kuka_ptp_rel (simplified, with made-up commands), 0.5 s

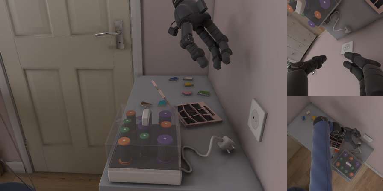R joints 123 3 -140 71 -81 9 103, 1001 -221 275, 31 -62 -72, 78 60 -18, 52, tips 0 -38 176, 15 37 178, -15 37 178. Torso joints 572. Base. Camera 833 -799 441, -2 91 -41, 100 0 -3

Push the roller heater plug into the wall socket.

PTP_REL {A1 -6.96, A2 -1.18, A3 0.96, A4 -0.97, A5 -0.73, A6 -11.85, A7 36.56}
GRIP(51.7)
